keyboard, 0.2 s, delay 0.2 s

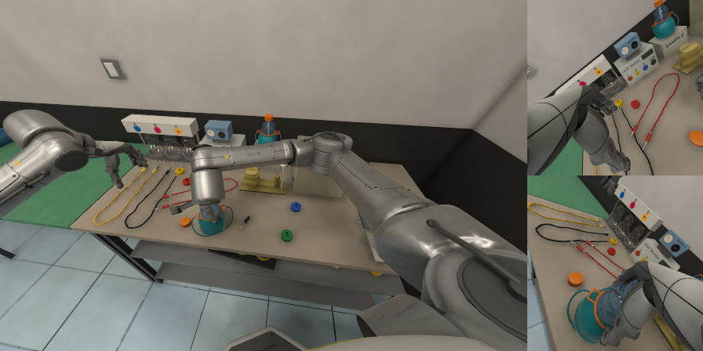R -191 509 381, 0 100 0, -42 0 91, 85, tips 10 0 134, 25 102 135, 6 102 136, -11 102 131. L -432 385 435, 0 100 0, -10 0 -99, 87, tips 10 1 134, 25 -102 136, 7 -103 136, -11 -103 132. Base. Head -18 42. Camera 603, 0 67 74, 100 0 0

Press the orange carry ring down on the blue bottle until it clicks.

R> f1 x4 thumb 0 2 0 index 0 -5 0 middle 0 -5 0 ring 0 -5 0
